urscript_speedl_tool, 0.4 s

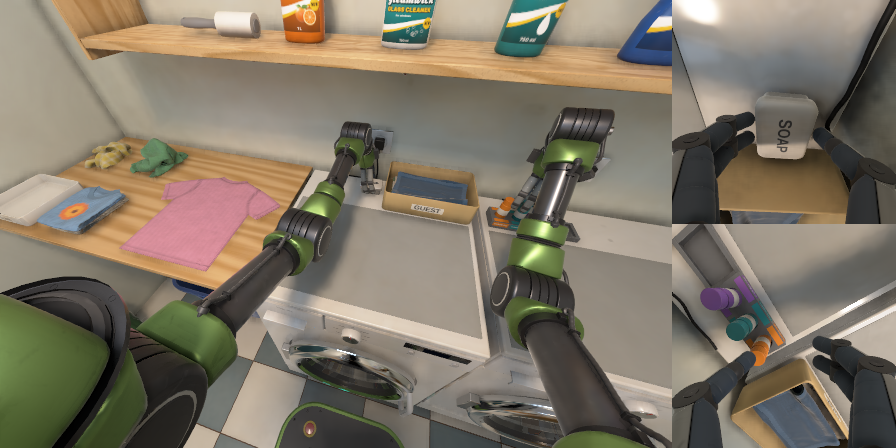R 519 444 514, 0 100 0, -66 0 -75, 62, tips 0 -40 145, 12 39 146, -12 39 146. L 129 551 724, 25 97 -3, 22 -3 98, 64, tips 0 41 145, 12 -40 147, -12 -40 147. Base. Camera 583, 0 73 69, 100 0 0

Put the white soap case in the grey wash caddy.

speedl(in_tool([0.000, 0.000, 0.000, 0.00, 0.00, 0.00]), a=5) # right
rq_move(129) # right
set_thumb([0.000, 0.000, 0.000]) # right
set_index([0.000, 0.000, 0.000]) # right
set_middle([0.000, 0.000, 0.000]) # right
speedl(in_tool([0.002, -0.002, 0.012, 0.05, 0.21, -0.01]), a=5) # left
rq_move(125) # left
set_thumb([0.000, 0.000, 0.000]) # left
set_index([0.000, 0.000, 0.000]) # left
set_middle([0.000, 0.000, 0.000]) # left
set_base([0.000, 0.000, 0.000])
